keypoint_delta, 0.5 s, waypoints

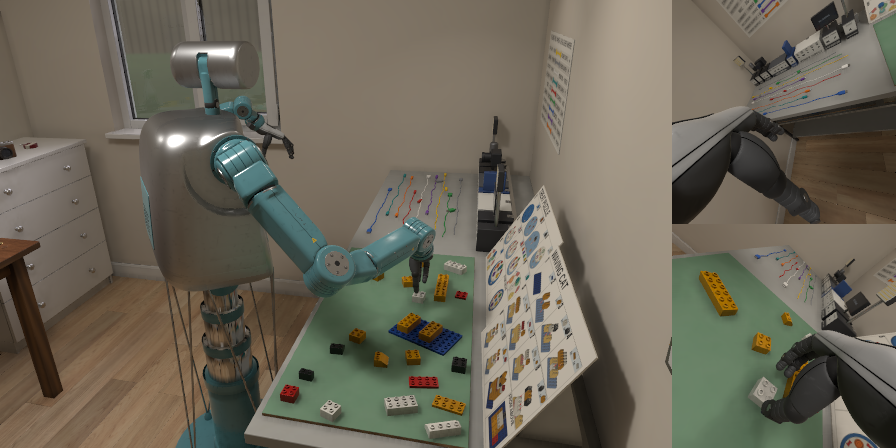R 209 716 1262, 0 100 -1, 37 1 93, 46, tips 15 16 125, 24 77 126, 6 77 126. L -238 505 1859, 0 100 0, -90 0 -43, 96, tips 15 12 123, 21 -106 124, 4 -106 125. Base. Camera 781, -1 39 92, 100 3 0

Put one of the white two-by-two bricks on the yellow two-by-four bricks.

R501529499502501505498501497t500503500i500495500m500497500 L500500500 B500500500
